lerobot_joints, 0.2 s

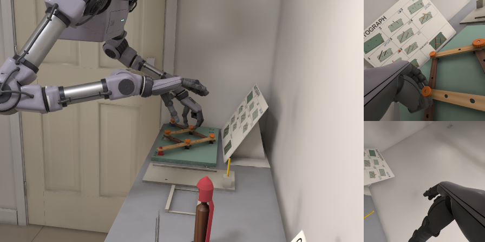R joints -35 30 140 -161 20 168, 351 -149 346, 70 8 -71, 60 48 64, 96, tips 15 -12 123, 26 105 124, 5 106 125, -16 106 122, -40 102 103. L joints -27 42 92 51 -29 -14, 317 499 63, -2 0 -100, -99 16 2, 28, tips 15 -25 124, 22 -68 125, 5 -68 125, -11 -40 64, -27 -38 58. Torso joints 579. Base. Camera 444 -1348 690, -9 95 -31, 99 11 6
{"right_j1.pos": -35.4, "right_j2.pos": 29.8, "right_j3.pos": 140.4, "right_j4.pos": -161.2, "right_j5.pos": 20.4, "right_j6.pos": 168.4, "right_grip.pos": 100, "right_thumb_x.pos": 15.0, "right_thumb_y.pos": -12.1, "right_thumb_z.pos": 123.1, "right_index_x.pos": 25.9, "right_index_y.pos": 105.5, "right_index_z.pos": 124.4, "right_middle_x.pos": 5.0, "right_middle_y.pos": 106.4, "right_middle_z.pos": 125.3, "right_ring_x.pos": -16.1, "right_ring_y.pos": 106.2, "right_ring_z.pos": 121.7, "right_little_x.pos": -39.7, "right_little_y.pos": 102.0, "right_little_z.pos": 103.2, "left_j1.pos": -26.8, "left_j2.pos": 42.4, "left_j3.pos": 92.2, "left_j4.pos": 50.6, "left_j5.pos": -29.3, "left_j6.pos": -13.7, "left_grip.pos": 29, "left_thumb_x.pos": 15.1, "left_thumb_y.pos": -25.5, "left_thumb_z.pos": 124.2, "left_index_x.pos": 22.4, "left_index_y.pos": -68.2, "left_index_z.pos": 125.1, "left_middle_x.pos": 5.0, "left_middle_y.pos": -68.3, "left_middle_z.pos": 125.3, "left_ring_x.pos": -11.3, "left_ring_y.pos": -40.0, "left_ring_z.pos": 63.7, "left_little_x.pos": -27.2, "left_little_y.pos": -38.1, "left_little_z.pos": 57.8, "t1.pos": 578.7, "forward.pos": 0.0, "left.pos": 0.0, "turn_left.pos": 0.0}

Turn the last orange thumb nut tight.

{"right_j1.pos": -35.4, "right_j2.pos": 29.8, "right_j3.pos": 140.4, "right_j4.pos": -161.2, "right_j5.pos": 20.4, "right_j6.pos": 168.3, "right_grip.pos": 100, "right_thumb_x.pos": 15.0, "right_thumb_y.pos": -12.0, "right_thumb_z.pos": 123.1, "right_index_x.pos": 25.9, "right_index_y.pos": 105.4, "right_index_z.pos": 124.4, "right_middle_x.pos": 5.0, "right_middle_y.pos": 106.3, "right_middle_z.pos": 125.3, "right_ring_x.pos": -16.1, "right_ring_y.pos": 106.2, "right_ring_z.pos": 121.8, "right_little_x.pos": -39.7, "right_little_y.pos": 102.0, "right_little_z.pos": 103.2, "left_j1.pos": -27.7, "left_j2.pos": 35.7, "left_j3.pos": 92.7, "left_j4.pos": 20.2, "left_j5.pos": -29.0, "left_j6.pos": 21.7, "left_grip.pos": 29, "left_thumb_x.pos": 15.2, "left_thumb_y.pos": -25.4, "left_thumb_z.pos": 124.1, "left_index_x.pos": 22.3, "left_index_y.pos": -68.3, "left_index_z.pos": 125.1, "left_middle_x.pos": 5.0, "left_middle_y.pos": -68.6, "left_middle_z.pos": 125.2, "left_ring_x.pos": -11.5, "left_ring_y.pos": -39.7, "left_ring_z.pos": 65.4, "left_little_x.pos": -27.2, "left_little_y.pos": -37.3, "left_little_z.pos": 58.8, "t1.pos": 578.7, "forward.pos": 0.1, "left.pos": 0.0, "turn_left.pos": 0.0}
